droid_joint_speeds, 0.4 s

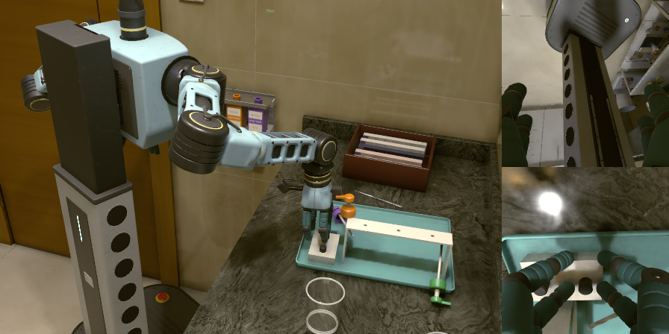R joints 82 137 -104 134 -104 70 149, 187 -499 859, 4 -8 -100, 86 51 0, 22, tips 19 -19 131, 19 20 131, -19 20 131, -19 -20 132. L joints -40 40 9 137 -112 106 -32, 155 228 791, -41 -39 -83, 54 -83 12, 112, tips 19 66 131, 19 -66 131, -19 -66 131, -19 66 131. Torso joints 670. Base. Camera -650 -1152 1644, 59 63 -51, 73 -68 1

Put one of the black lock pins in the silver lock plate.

[0.00, 0.00, 0.00, 0.00, 0.00, 0.00, 0.00, 0.90, 0.000, 0.013, 0.001, 0.000, -0.015, 0.000, 0.000, -0.053, -0.017, 0.000, 0.050, -0.019, 0.00, 0.00, 0.00, 0.00, 0.00, 0.00, 0.00, 0.00, 0.000, 0.000, 0.000, 0.000, 0.000, 0.000, 0.000, 0.000, 0.000, 0.000, 0.000, 0.000, 0.000, 0.000, 0.000, 0.000]
